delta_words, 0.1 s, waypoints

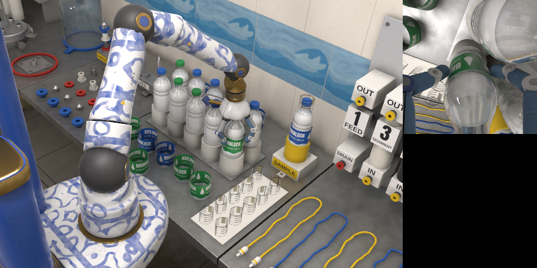R 135 887 1114, 6 100 3, 77 -7 64, 65, tips 0 -40 146, 35 20 146, -35 20 146. Base. Camera 1027, 2 62 78, 100 -4 0

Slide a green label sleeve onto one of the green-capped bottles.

R up 10 away 1 open 5t500498500i502502500m498502500 B499501500
